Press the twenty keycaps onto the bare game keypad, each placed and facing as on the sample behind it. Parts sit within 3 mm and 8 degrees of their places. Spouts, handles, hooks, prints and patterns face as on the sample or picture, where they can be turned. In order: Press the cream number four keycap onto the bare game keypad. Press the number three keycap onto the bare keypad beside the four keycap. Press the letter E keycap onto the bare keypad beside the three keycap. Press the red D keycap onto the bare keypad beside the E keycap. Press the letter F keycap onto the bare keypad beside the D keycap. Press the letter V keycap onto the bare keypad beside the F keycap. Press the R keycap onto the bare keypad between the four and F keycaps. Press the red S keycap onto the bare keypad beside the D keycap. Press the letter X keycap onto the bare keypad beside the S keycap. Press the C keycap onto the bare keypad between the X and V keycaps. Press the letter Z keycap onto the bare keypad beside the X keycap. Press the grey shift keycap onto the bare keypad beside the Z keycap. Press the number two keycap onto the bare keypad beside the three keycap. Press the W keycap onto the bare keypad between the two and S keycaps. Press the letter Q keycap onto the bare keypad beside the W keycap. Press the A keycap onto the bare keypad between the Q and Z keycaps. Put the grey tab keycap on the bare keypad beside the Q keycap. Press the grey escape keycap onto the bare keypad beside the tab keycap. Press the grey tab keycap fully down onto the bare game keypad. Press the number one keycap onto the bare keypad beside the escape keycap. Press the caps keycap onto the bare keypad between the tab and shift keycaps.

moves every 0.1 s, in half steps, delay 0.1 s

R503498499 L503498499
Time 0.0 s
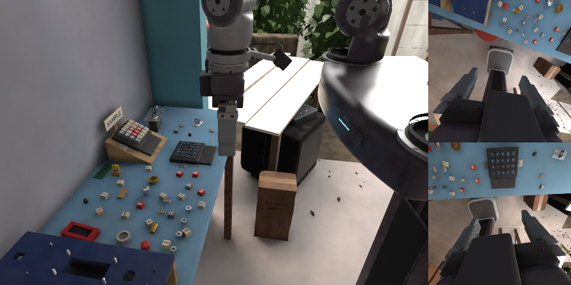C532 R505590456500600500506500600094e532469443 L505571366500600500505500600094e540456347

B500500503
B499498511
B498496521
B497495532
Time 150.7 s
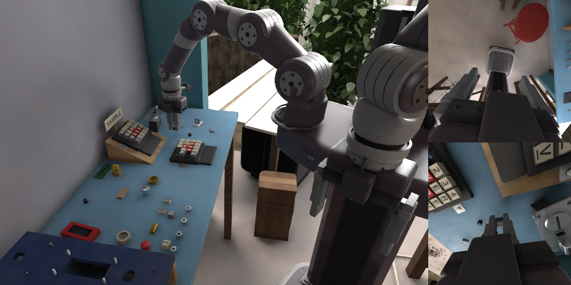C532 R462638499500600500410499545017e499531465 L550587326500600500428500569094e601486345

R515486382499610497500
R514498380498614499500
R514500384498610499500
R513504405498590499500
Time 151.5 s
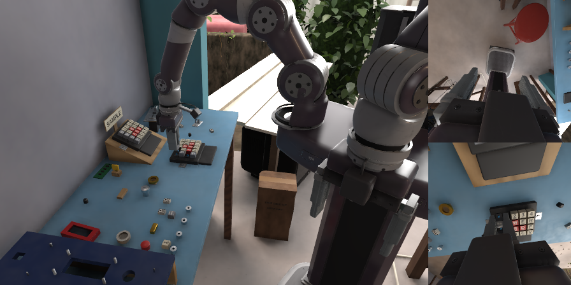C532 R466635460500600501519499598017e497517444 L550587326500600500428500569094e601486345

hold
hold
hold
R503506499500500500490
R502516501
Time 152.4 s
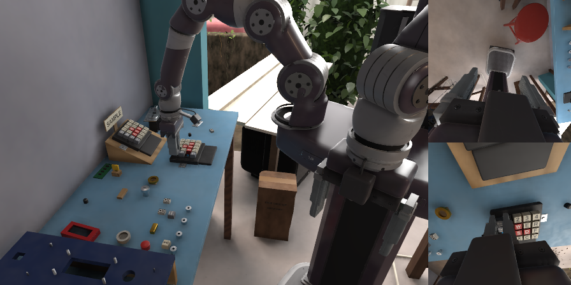C532 R466640460500600500520500598016e495520445 L549587326500600500428500569094e601486345

R503518499
R503520499
R503522499
R503522499498500499500
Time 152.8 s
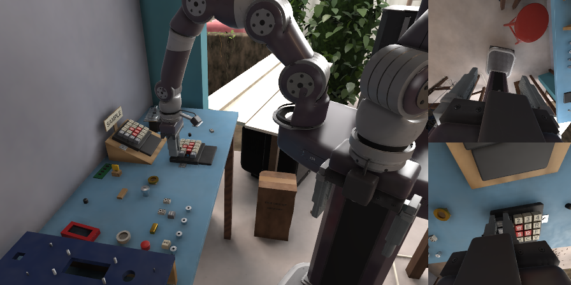C532 R466640459500600501520499598016e494522445 L550587326500600500428500569094e601486345

hold
hold
R503512499498500499511
R503502499
R504500501
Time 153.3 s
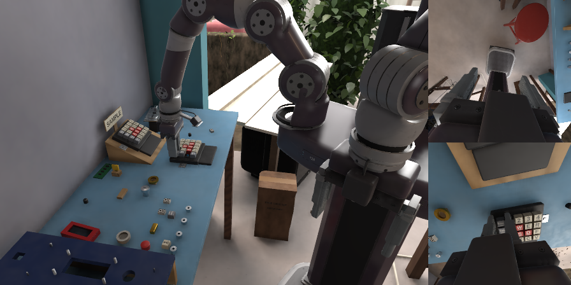C532 R465640459500600501520499598027e494521445 L550587326500600500428500569094e601486345

R503498503
R503498503
R504494501
R506478500
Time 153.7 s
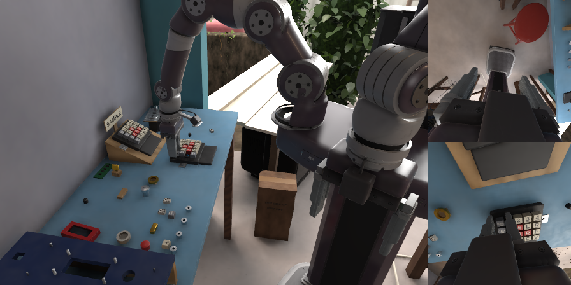C532 R466640460500600500520500598027e495521445 L549587326500600500428500569094e601486345

R510464497
R519466494
R525478494
R527494495
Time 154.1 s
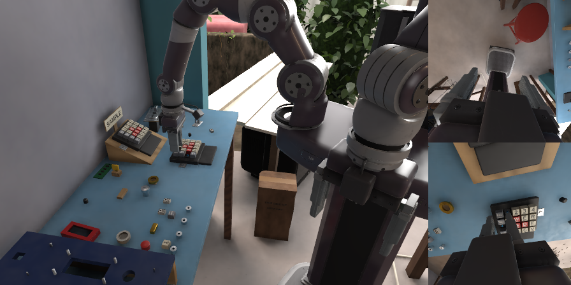C532 R468634459500600500520500598027e498516444 L550587326500600500428500569094e601486345

R523506495
R513512498
R506512500
hold
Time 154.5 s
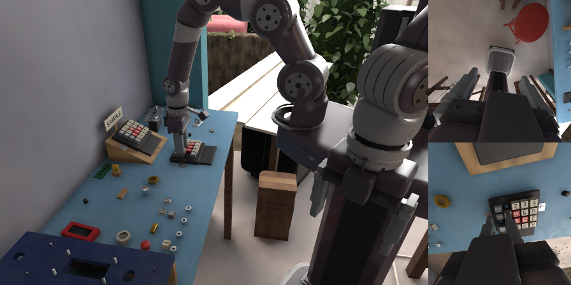C532 R472636458500600500520500598027e499515444 L550587326500600500428500569094e601486345

hold
hold
R501500498500500500479
R501502498
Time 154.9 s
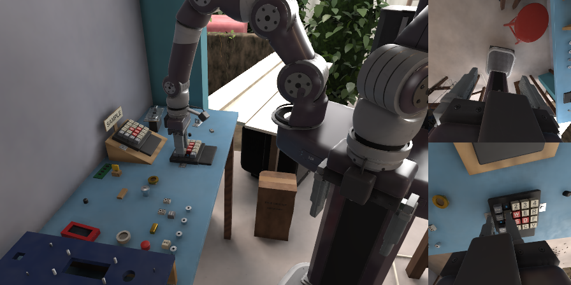C532 R472636458500600500520500598025e499516444 L550587326500600500428500569094e601486345

R503504499
R502506501
R502514501
R503518499
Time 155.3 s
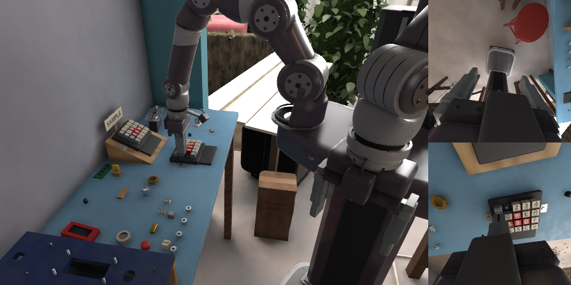C532 R472638458500600500520500598003e498517444 L550587326500600500428500569094e601486345

R503520499
R503522499
hold
hold
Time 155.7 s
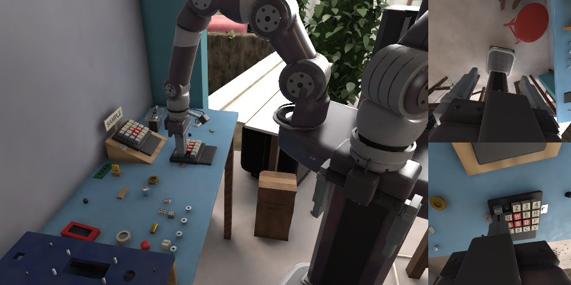C532 R472638458499600501520499598003e498518445 L550587326500600500428500569094e601486345

R501496490
R502474475498500499525
R498466444
R501476411
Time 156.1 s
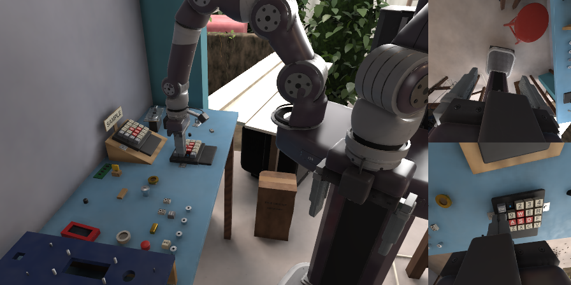C532 R471636455500600500520500598021e499516443 L549587327500600500428501569094e601487345

R501488386
R498494375500502500500
R495498372
R498500370
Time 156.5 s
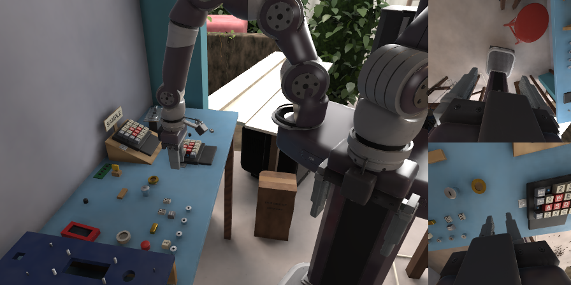C532 R470633430500600501521499598028e498512428 L550587326500600500428500569094e601486345

R498500370498502499500
R498498368
R499496367
R498498370
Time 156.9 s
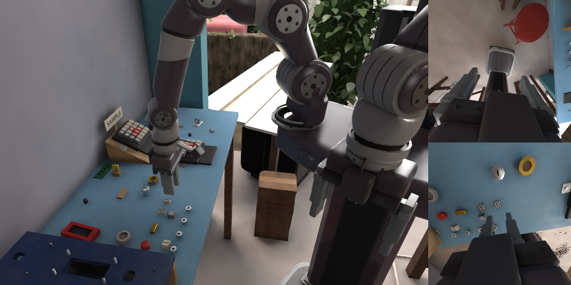C532 R469634402500600501522499598028e497512409 L549587326500600500428500569094e601486345

R498498370
R496500376497502501500
R498512400
R499524430
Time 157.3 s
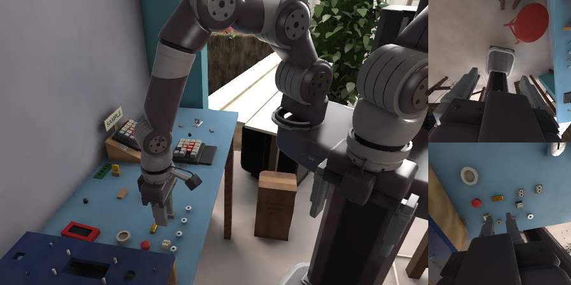C532 R468634376500600501522499597028e499515392 L549587326500600500428500569094e601486345

R500526462
R501522485
R501512496
hold
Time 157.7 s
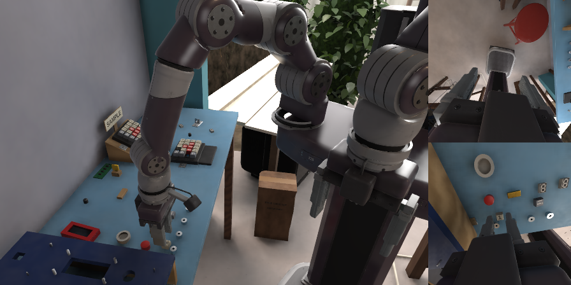C532 R468640369500600501523499597028e498521385 L550587326500600500428500569094e601486345

hold
R502498501
R502502501
R501516503500502500500
R499530502
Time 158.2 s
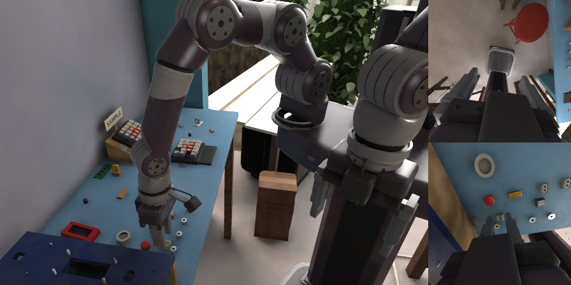C532 R467641368500600500523500597028e498522385 L550587326500600500428500569094e601486345

R502526501
R502512501500500500484
R502502501
hold
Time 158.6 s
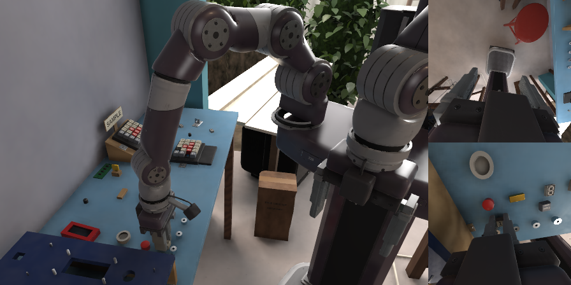C532 R467645368500600500523500597017e496526384 L549587326500600500428500569094e601486345

hold
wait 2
R502480513
R502460532
R500444568
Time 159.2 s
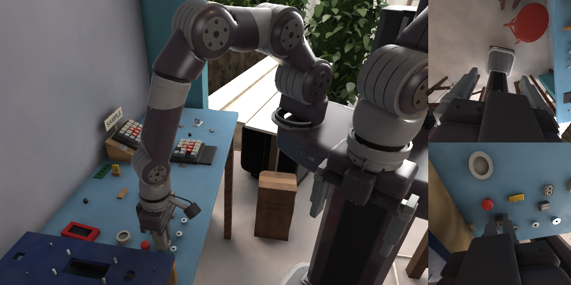C532 R467644370500600500523500597017e496524385 L549587326500600500428500569094e601486345

R501444602
R500462623500498500500
R498486628
R498498628
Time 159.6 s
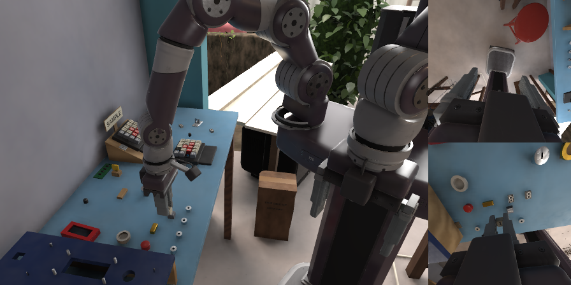C532 R467634389499600499523501597017e498514399 L550587326500600500428500569094e601486345

R498500628503498499500
R500498631
R502498632
R501498633502498501500
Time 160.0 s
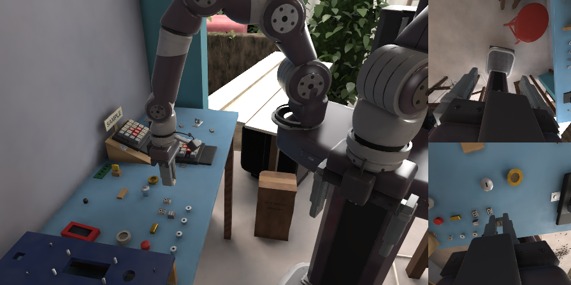C532 R467634417500600499522501598017e496513417 L549587326500600500428500569094e601486345

R499498633
R498498630504498501500
R498500628
R500504612
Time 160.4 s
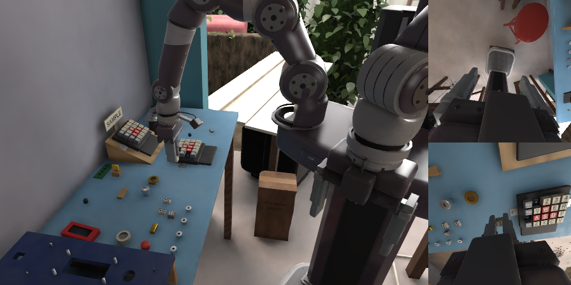C532 R467634445500600499521501598017e497514435 L549587326500600500428500569094e601486345

R500508587
R500510551502498501500
R502510520
R501504504
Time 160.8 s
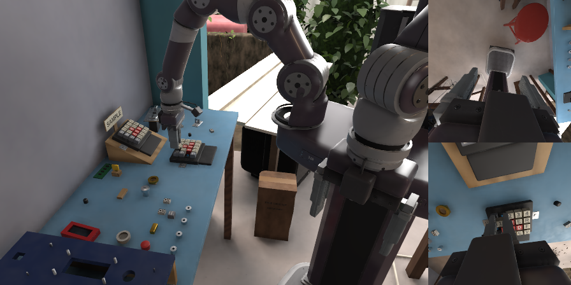C532 R467635464500600499520501598017e498518446 L550587326500600500428500569094e601486345

hold
hold
hold
R502504501500500500507
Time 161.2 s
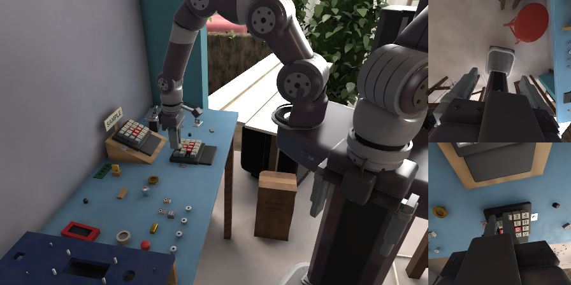C532 R467636464500600500519500598017e498518447 L550587326500600500428500569094e601486345

R503508499
R501508498
R501506498
hold
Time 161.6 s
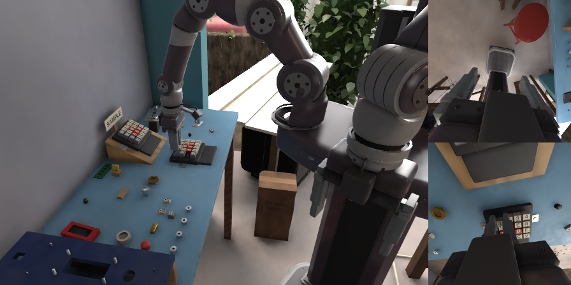C532 R466638464500600500519500598017e497520447 L550587326500600500428500569094e601486345

R502500501500500500510
R502498501500500500505
hold
hold
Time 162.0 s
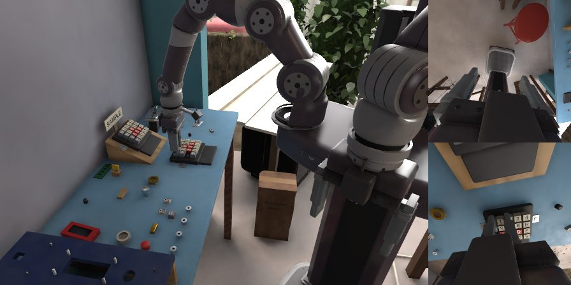C532 R466638464500600500519500598022e497520447 L550587326500600500428500569094e601486345

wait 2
R503496499500500500506
R503492499
R502488501
R502490501
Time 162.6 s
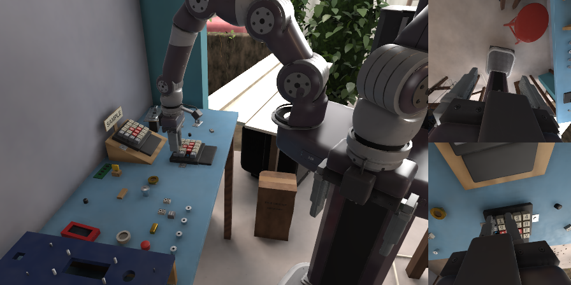C532 R467638464500600500519500598028e497520447 L550587326500600500428500569094e601486345

R503494499
hold
hold
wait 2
R507500498500500500479
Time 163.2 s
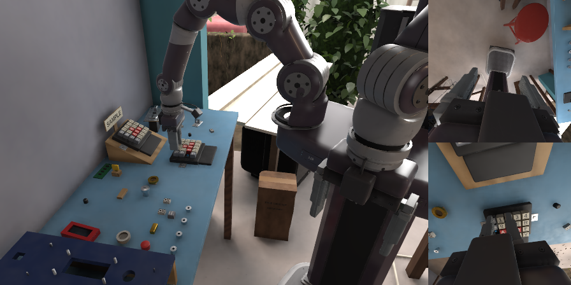C532 R467637464500600500519500598028e497519447 L550587326500600500428500569094e601486345

R511500498
R511502498
R506506500
R502514501
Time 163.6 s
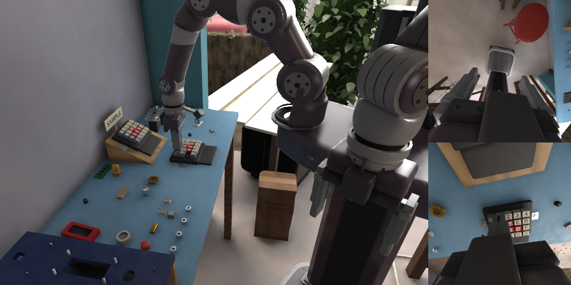C532 R468637464500600500519500598004e498519447 L550587326500600500428500569094e601486345

R500518500
R501520498
R501524498
hold
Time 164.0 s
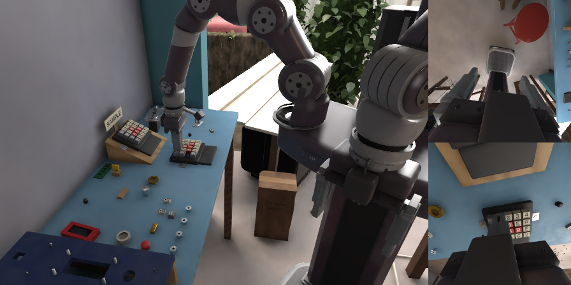C532 R468638464500600500519500598004e497520448 L550587326500600500428500569094e601486345

hold
R501496492500492500500
R502474482500480500524
R501466460500452500500
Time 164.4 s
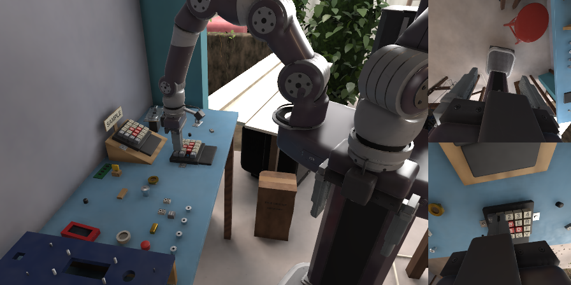C532 R468638463500600500515500599004e497520447 L550587326500600500428500569094e601487345

R506476439499424502500
R508488420499402502500
R506496413498390499500
R505498411498386499500
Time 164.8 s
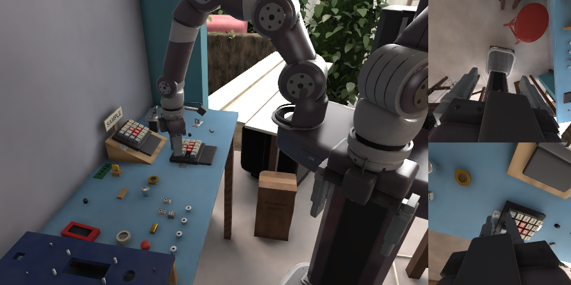C532 R469634449500600501456499590028e498514439 L550587326500600500428500569094e601486345

R505498411500386500500e489490446 Le500502500
R505498411500384500500
R507498412498386499500
R508498410498386499500
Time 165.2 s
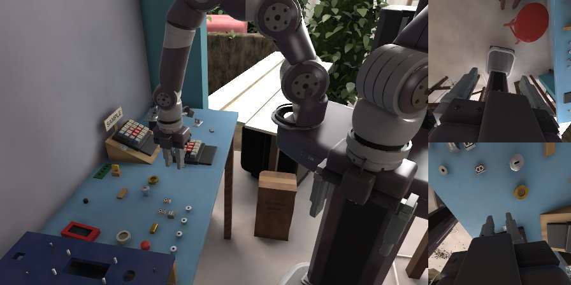C532 R469634430500600501403500526028e496512427 L550587326500600500428500569094e601487345

R508498410498386499500
R506498409498384499500
R505500411497386501500
R505500411497388501500
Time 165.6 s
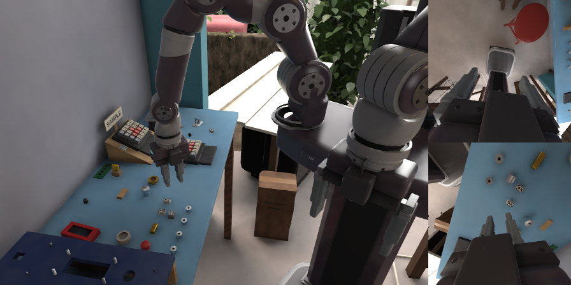C532 R470634410500600501417501444028e497512413 L549587326500600500428500569094e601487345

R506500415498392499500
R504510432498412499500
R504524451498438499500
R501528473498466499500
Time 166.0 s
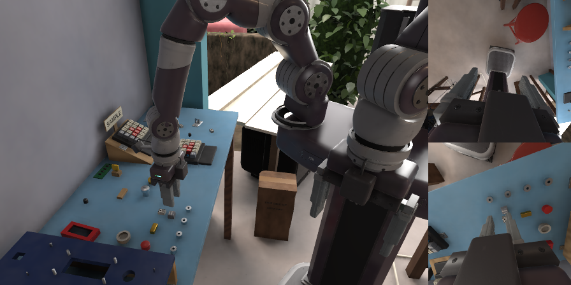C532 R470636394500600501474501403028e497513402 L550587326500600500428500569094e601487345

R501524490498488499500
R503512499
hold
hold
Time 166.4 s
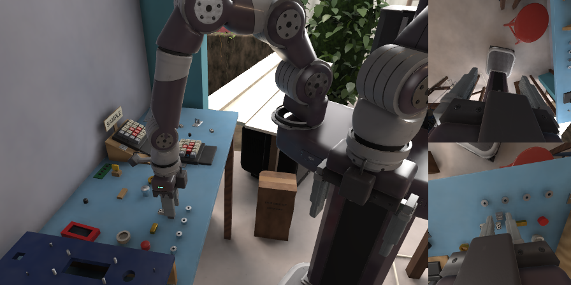C532 R470640392500600500485500401028e495518399 L549587326500600500428500569094e601487345

hold
R502516501
R501532503
R501526503
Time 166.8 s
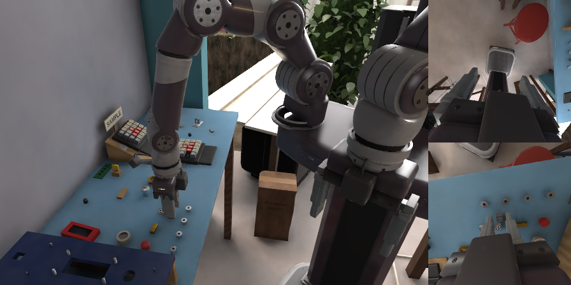C532 R470643392500600500484500401028e494519399 L550587326500600500428500569094e601487345

R502512501499500502485
R502502501
R504498501500500500500
hold
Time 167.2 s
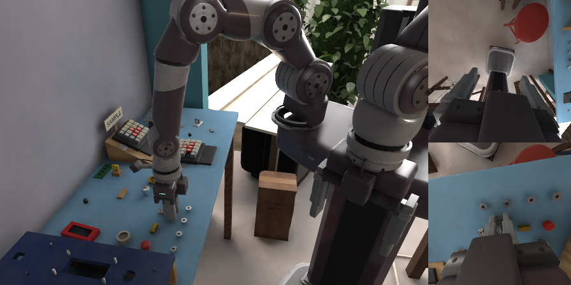C532 R470645392500600500484500401016e493522398 L550587326500600500428500569094e601487345

hold
R502498501500500500495
R502498501
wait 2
R502478505500508500500
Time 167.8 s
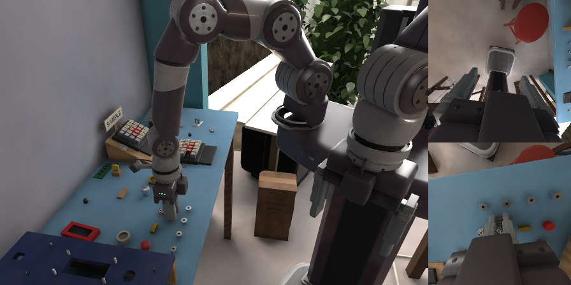C532 R470645392500600500484500401016e493522398 L550587326500600500428500569094e601487345

R504458514500520500500
R507446536500548500500
R507444555500576500500
R508462570500598500500
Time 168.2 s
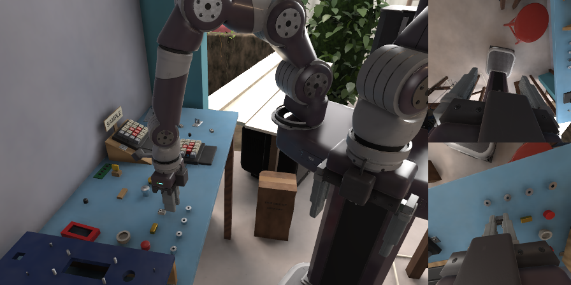C532 R470638396500600500467500406016e496516402 L549587326500600500428500569094e601487345

R507486578503610499500
R506498580503614499500
R508500581503616499500
R508500583503616499500
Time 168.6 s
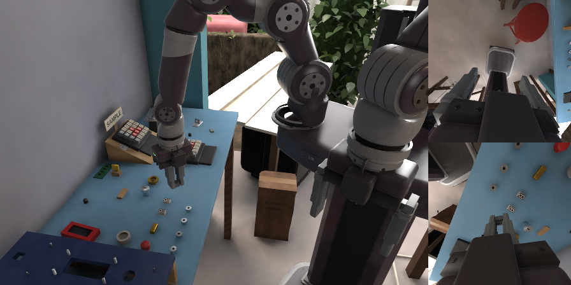C532 R472634412500600499410500457016e498511413 L550587326500600500428500569094e601487345

R510498584503616499500
R510498584502616501500
R508500581502614501500
R508500581503614499500
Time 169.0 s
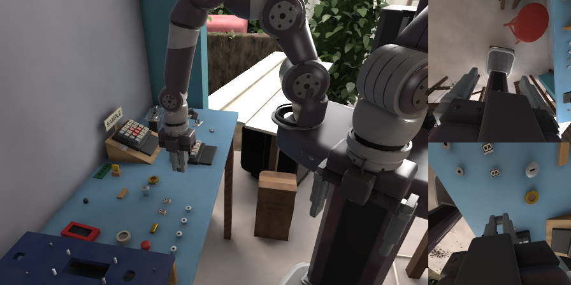C532 R473634430500600499408500540016e498511426 L549587326500600500428500569094e601487345

R508498581503614499500
R507498578503614499500
R508500577500608500500
R506504563500588500500
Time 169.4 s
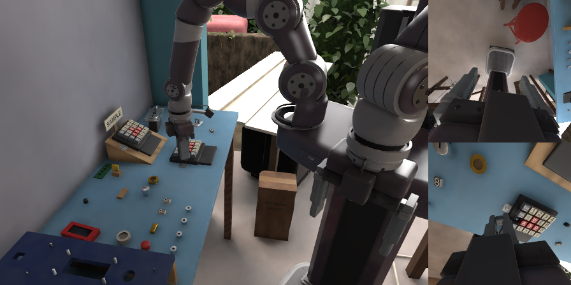C532 R475634447500600500470500595016e500512437 L550587326500600500428500569094e601487345

R504508544502562501500
R502512524503534499500
R503510510502514501500
hold
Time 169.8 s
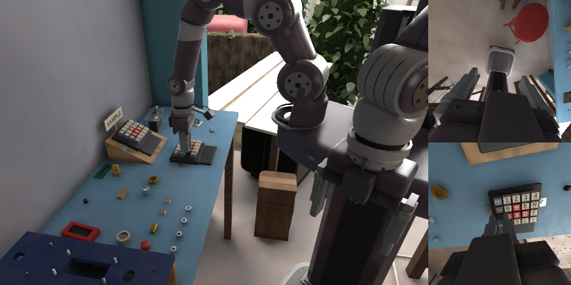C532 R476635457500600500518500598016e501514444 L550587326500600500428500569094e601487345

R503500499500500500500
hold
hold
R501504498500498500507
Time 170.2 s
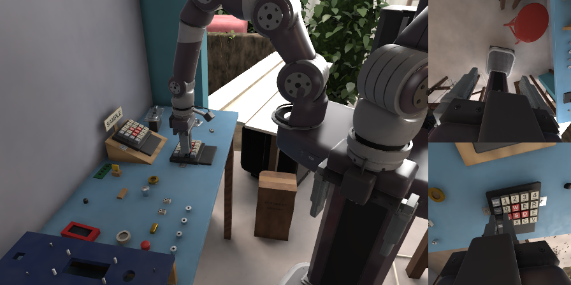C532 R476636458500600500520500598016e500515444 L550587326500600500428500569094e601487345

R501508496
R503506499
R503504499
R503502499
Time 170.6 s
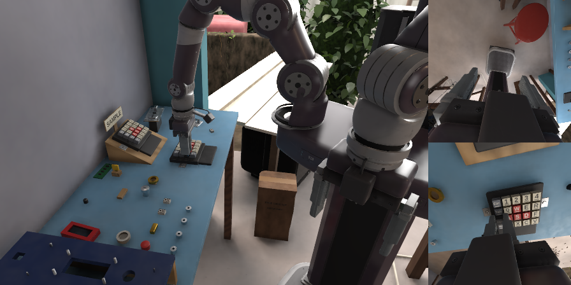C532 R476638457500600500519500598016e500516445 L550587326500600500428500569094e601487345

R503500499500500500510
R503498499500500500505
hold
hold
